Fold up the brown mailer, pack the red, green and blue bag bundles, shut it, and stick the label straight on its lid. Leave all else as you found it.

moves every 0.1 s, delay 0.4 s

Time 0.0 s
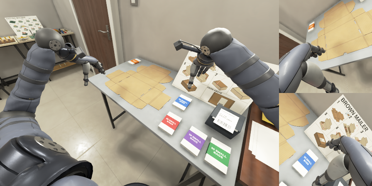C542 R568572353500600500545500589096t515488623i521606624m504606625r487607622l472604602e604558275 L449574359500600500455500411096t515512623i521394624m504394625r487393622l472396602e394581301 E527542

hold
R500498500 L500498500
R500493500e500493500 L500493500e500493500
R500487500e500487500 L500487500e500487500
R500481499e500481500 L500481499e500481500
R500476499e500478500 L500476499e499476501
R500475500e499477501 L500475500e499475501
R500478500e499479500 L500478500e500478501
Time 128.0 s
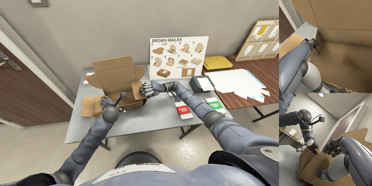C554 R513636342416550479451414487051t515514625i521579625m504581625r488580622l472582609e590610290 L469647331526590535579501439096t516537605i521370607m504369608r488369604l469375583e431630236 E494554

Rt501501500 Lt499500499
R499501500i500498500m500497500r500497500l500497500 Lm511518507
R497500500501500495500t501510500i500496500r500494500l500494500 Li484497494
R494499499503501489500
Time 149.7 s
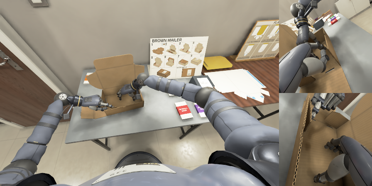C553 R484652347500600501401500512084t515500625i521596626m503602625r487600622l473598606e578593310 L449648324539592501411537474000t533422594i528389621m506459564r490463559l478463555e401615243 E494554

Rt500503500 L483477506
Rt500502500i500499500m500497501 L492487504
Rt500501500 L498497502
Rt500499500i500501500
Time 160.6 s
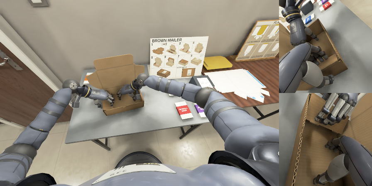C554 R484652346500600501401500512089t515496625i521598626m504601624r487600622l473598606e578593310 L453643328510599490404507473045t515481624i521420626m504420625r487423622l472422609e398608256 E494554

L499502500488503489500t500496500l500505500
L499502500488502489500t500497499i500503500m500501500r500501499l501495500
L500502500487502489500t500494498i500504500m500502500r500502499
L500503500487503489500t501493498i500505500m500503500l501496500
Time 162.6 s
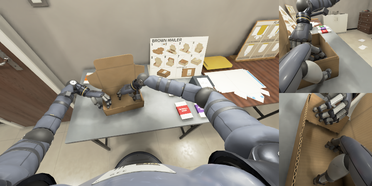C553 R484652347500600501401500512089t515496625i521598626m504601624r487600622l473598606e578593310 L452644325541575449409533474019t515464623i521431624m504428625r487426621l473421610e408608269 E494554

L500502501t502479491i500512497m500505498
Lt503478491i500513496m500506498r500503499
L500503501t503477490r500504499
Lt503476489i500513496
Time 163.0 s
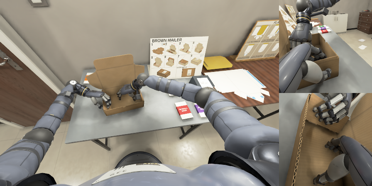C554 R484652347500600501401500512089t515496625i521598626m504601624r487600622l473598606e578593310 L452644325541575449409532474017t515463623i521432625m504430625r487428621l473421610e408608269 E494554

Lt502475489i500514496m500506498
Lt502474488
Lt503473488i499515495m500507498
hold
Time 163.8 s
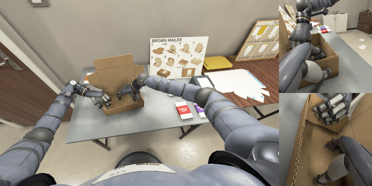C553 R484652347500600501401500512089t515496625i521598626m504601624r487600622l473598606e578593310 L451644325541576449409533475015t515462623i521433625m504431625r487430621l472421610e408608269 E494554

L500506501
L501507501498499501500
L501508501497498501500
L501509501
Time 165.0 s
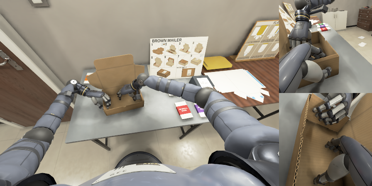C553 R484652347500600501401500512089t514497625i521599626m503602624r487600622l473598606e578593311 L451645326538577450408530476012t517460622i522433625m505432624r488432621l472423610e408608271 E494554

hold
L502510501495498501500
Rt501500500 L502510501495497503500
L502510501494497503500
Rt501499500 L502510501494498503500
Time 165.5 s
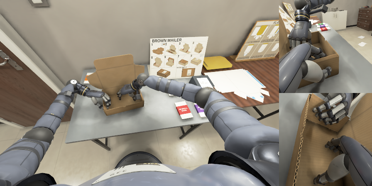C553 R484652347500600501401500512089t514497625i521598626m503602624r487600622l473598606e578593311 L451645326538578450408530476012t518460622i522433625m505432624r488432621l472423610e408608271 E494554

Ri501500500 L502510501494498503500
L502511501494498503500
L502511501494498503500i498516495r500503500l501501500
L502511501494498503500
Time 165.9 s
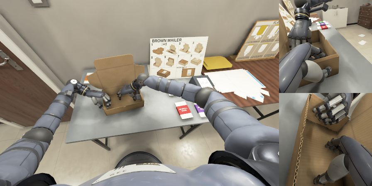C553 R484652347500600501401500512089t514497625i521598625m503602624r487600622l473598606e578593311 L451645326536578449407526475011t518460622i522434624m505433624r488432621l472423610e408608270 E494554

hold
Lr500503500
L502510501495498500500
hold
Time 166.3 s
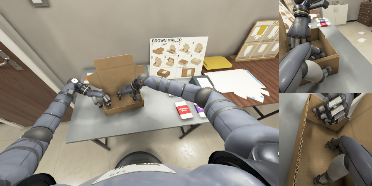C553 R484652347500600501401500512089t514497625i521599625m503602624r487600622l473598606e578593311 L451645326532579448406521474010t518459622i522435624m505434624r488433620l472423610e407607271 E494554

Lr500504499
hold
hold
L502509501495498501500
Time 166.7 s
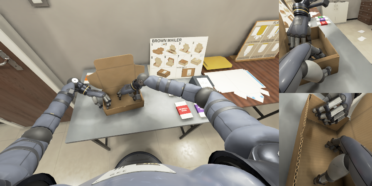C553 R484652347500600501401500512089t514497625i521599625m503602624r487600622l473598606e578593311 L451645326530580448405519474009t518459622i521435624m505435623r488435621l472424610e407607271 E494554

L503509501494498502500
L503508502494498502500
L503507501495498502500
L502507501495498502500
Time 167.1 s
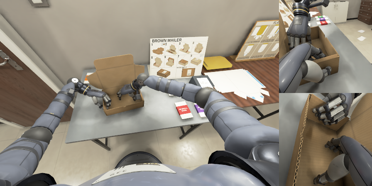C553 R484652347500600501401500512089t514497625i521599625m503602624r487600622l473598606e578593311 L451645326530580448405519474008t518459622i521436624m505435623r488435621l472424610e407607271 E494554

L502506502495499502500
hold
hold
hold
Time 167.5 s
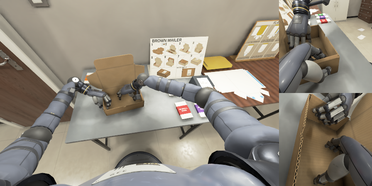C553 R485652347500600501401500512089t514497625i521598625m503601624r487600622l473598606e578593311 L451645325527580447405515473008t517459622i521436624m505435623r488435621l472424610e407607271 E494554

hold
L503508502496499500500
L503509502
hold
L502510501
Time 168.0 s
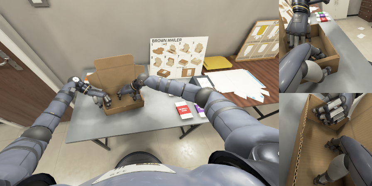C553 R485652347500600501401500512089t514497625i521598625m503601624r487600622l473598606e578593310 L451645325526580446404513473008t517459622i521436624m505435623r488435621l473424610e407606271 E494554

L502511502
L503512502
L503513502
L503513501r500502500
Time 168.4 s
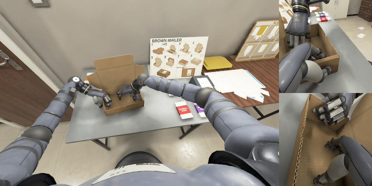C553 R485652347500600501401500512089t514497625i521598625m503602624r487600622l473598606e578593311 L451645325525580446404512473007t517459622i521437624m505435623r488436621l472424610e407606271 E494554

L503514501r500501500
hold
Lr500499500
hold
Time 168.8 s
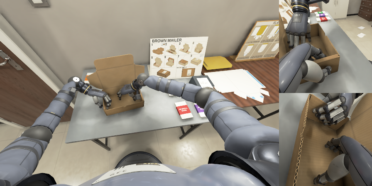C553 R485652347500600502401500512089t514497625i521599625m503602624r487600622l473598606e578593311 L451645326525581447404512474007t519458621i521437624m505436623r488437621l472424610e407606272 E494554

hold
Lr500502500
L503514501493498498500
L503515501
L503515501493498498500r500498500
L503516501492498498500r500497500
Lr500498500
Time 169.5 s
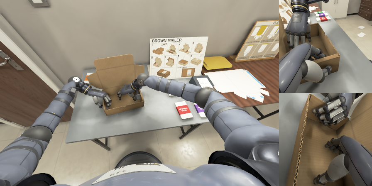C553 R485652347500600502401500512089t514497625i521599625m503602624r487600622l473598606e578593311 L451646326525581447404512474006t519458621i521437624m505436623r488436621l473424610e407606272 E494554

L502516501491498498500r500503499
L502517501
hold
Lr500499500
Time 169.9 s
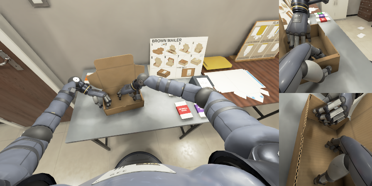C553 R485652347500600502401500512089t514497625i521599625m503602624r487600622l473598606e578593311 L451646326526581447404514475006t520458621i521438624m505437622r488435621l472424610e407606272 E494554

L503516500490497498500t500474486
hold
Lr500501500
Lr500502500
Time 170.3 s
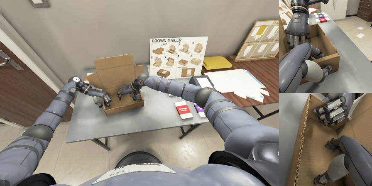C553 R485652347500600502401500512089t514497625i521599625m503602624r487600622l473598606e578593311 L451646327526581447404514476005t520458621i521438624m505438622r488438620l472424610e408606273 E494554

Lt499476488i500510496m499500500
L503516500491497498500t498481491i500507498m499498501r500498501
Lt498484493i500505498m500497501r500497501
L502517500492497497500t498487494i500504498m500497501r500497501
Lt497488495i500503499
L502518500492497497500t497489496i500502499m500498501
L502518499492497498500t496490497i500502500l500499500
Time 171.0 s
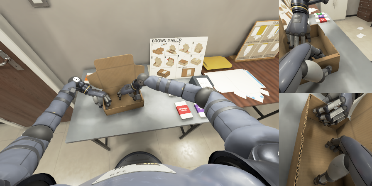C553 R485652347500600502401500512089t514497625i522599625m503602624r487600622l473598606e578593311 L451646326526581448404515476005t520458621i521438624m504438622r488438621l472424610e408606273 E494554

L502518499492497498500i500501500
L501518499492497497500t497490496
hold
hold
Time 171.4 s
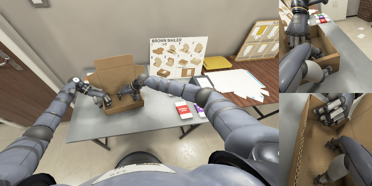C553 R484652347500600502401500512089t514497625i522599625m503602624r487600622l473598606e578593311 L451646327527582449404517476008t521459622i521438623m504434623r488435622l473424610e407607272 E494554

hold
L501513499492498499500t497485495i500503499
L500510500494498499500t499474488i499509497m500504499r500501499
L501508500495498498500t500471485i499511496m500505498l500501500
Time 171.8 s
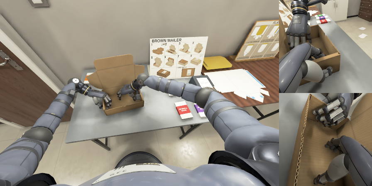C553 R484652347500600501401500512089t514497625i522599625m503602624r487600622l473598606e578593311 L451647327528582451405518476010t521461622i521438624m504434624r488435622l472423610e407607271 E494554

L501506501495499498500t500470484i499513495m500506498r500505499
L501505501496498498500m500504499r500503499
Li500512496r500503499l501501500
Lr500502500
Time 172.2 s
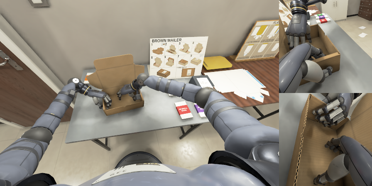C553 R484652347500600501401500512089t514496625i522599625m503602624r487600622l473598606e578593311 L451647326527583451404518476009t521460622i521438624m504434624r488435621l472423610e407607270 E494554

Ll501501500
R503511499
Lt500471484r500498501
Lr500496501l501501500
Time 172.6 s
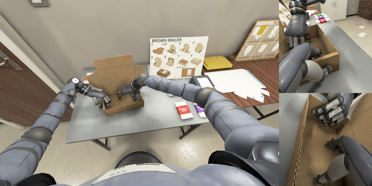C553 R485652347500600501401500512089t515496625i522598625m503602624r487600622l473598606e578593310 L451647326527583452404518477003t520458622i520440623m504440622r488439620l472425610e407607270 E494554

hold
Lr500499500
Lr500503499
hold
L502508501495497498500i500513495
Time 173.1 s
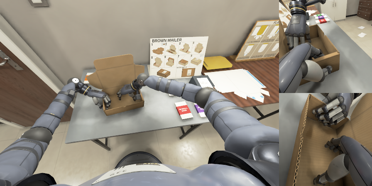C553 R484652347500600501401500512089t515496625i522598625m503602624r487600622l473598606e578593310 L451647326527583451404518477003t520458622i521440624m504440622r488438621l472426610e407607270 E494554

L502511500493496498500r500499500
L502514500492496498500
L502516499490496498500i499512496
L502516499r500501500
hold
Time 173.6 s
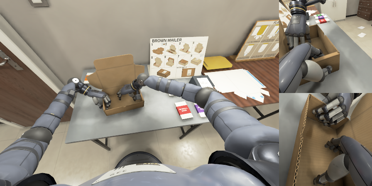C553 R485652347500600501401500512089t515496625i522598625m503602624r487600622l473598606e578593310 L451647326527583451404518477003t520458622i521440624m504440622r488440620l472426610e407607270 E494554

R503511500 Li500512495
Lr500499500
Lt499474486i500510496r500498501
L503516499t498478489i499508497m500498500
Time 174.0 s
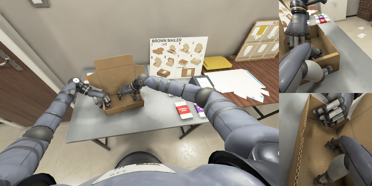C553 R484653347500600502401500512089t514497625i522599625m503602624r487600622l473598606e578593311 L451647327527582450404517477003t521458622i521440624m504440622r488439621l472426610e407607272 E494554

L502516499491496497500t497481492i499506498m500497501
L502517499491496496500t497484493i500504498r500499500
Lt497485494i500503499m500498501
Lt497486495m500498501l500499500
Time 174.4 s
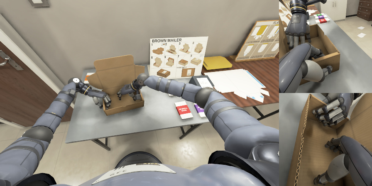C553 R485652347500600502401500512089t514497625i522599625m503602624r487600622l473598606e578593311 L451647326527583450404517477003t521458622i521440624m504440622r488439621l472426610e408607272 E494554

Lt496487495i500502499
Lt496487495r500501500
R502511500 L501517498t496487495i500501499
Li500501500
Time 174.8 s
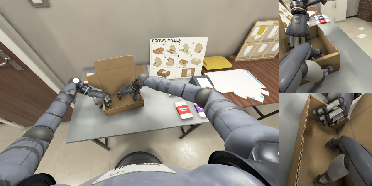C553 R485652347500600502401500512089t514497625i522599625m503602624r487600622l473598606e578593311 L451647327528582451404519477006t521460623i520440624m504437623r488437621l472426610e408607272 E494554

Lt496488495r500499500
Lt497484493i500503499
L501517499490496497500t499473486i500509496m500504498r500500499l501501500
Lt499469484i500511496m500505498r500503499
L501518499490497496500t499468483i500511496m500505498r500504499
L501518499489497496500l501501499
hold
Lr500499501l501501500
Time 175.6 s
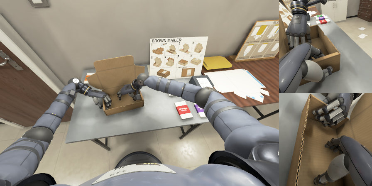C553 R484652347500600502401500512089t514497625i522599625m503602624r487600622l473598606e578593311 L451647327529582451405519477007t521460622i521441623m504436624r488437621l472426610e407607271 E494554

Lr500498501l501502500
Lt499469483r500498501
Lr500498500
Ll500502500
Lr500500499
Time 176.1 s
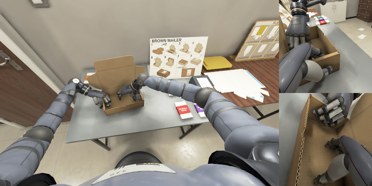C553 R484652347500600502401500512089t513497625i522599625m503602624r487600622l473598606e578593311 L451647327529582451405521478003t521459622i521440623m504441622r488440621l472428609e408607272 E494554

Lr500503499
L501517498l501502500
L501514499491497498500
L501510500494498498500r500500501l501502500
L501507500496498498500i499512495r500498501l501502500e499500499
L501504501496498498500r500497501
L501504501496498499500t499471484r500496501l501502500
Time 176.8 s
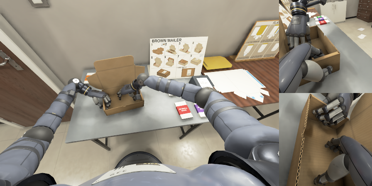C553 R484652347500600502401500512089t513497625i522599625m503602624r487600622l473598606e578593311 L451647327529582451405521478003t521459622i521440623m504441622r488441620l472432609e408607272 E494554

L502503501r500499500
Lr500502499
Lr500503499l500501500
hold
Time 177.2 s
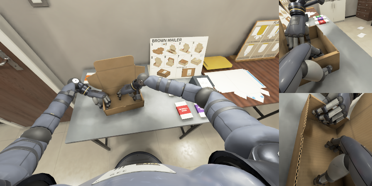C553 R485652347500600501401500512089t514496625i522598626m503601624r487600622l473598606e578593310 L451647326528583452404520480003t521457622i521439624m504440622r488440621l472434609e407606270 E494554

L502504502498498498500
Lr500499500l501499500
hold
Lt499473485
L502506501495497498500t499475487i500512496m500501500r500501500l501500500
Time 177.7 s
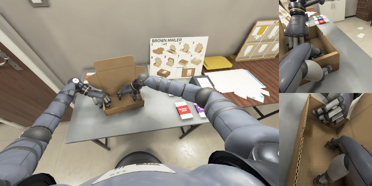C553 R485652347500600501401500512089t514496625i522598626m503601624r487600622l473598606e578593310 L451647326528583452404520479003t521457622i521439624m504440622r488441620l472436609e407606270 E494554

L502508501492497497500t499476488i500511496
L502511501490497497500t499477488i500510497m500499500
L502513500489496497500t498477488i500509497r500499501
L501515500488496497500t498477488i500508497r500498501
R503511500 L501517500487497497500t499477489r500498501
L501518500486497497500r500498500
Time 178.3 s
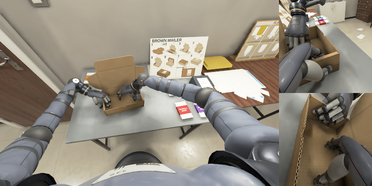C553 R485653347500600501401500512089t514496625i522598625m503602624r487600622l473598606e578593310 L451647326529582450404521479004t521458623i521439624m504440622r488440620l472436609e407606272 E494554

L501518500t499477489
L501518499486496498500
Li499507498r500502499
hold
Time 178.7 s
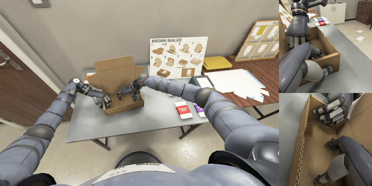C553 R484653347500600502401500512089t514496625i522599625m502602624r487600622l473598606e578593311 L451647327530580449405522478005t520460623i521440624m504439622r488439621l472436609e408606273 E494554

hold
Lt499488496i500503499
Lt500501500i501500500r500499501
R501511501 Lt500501500i501498500m500498500r500497501l500498500
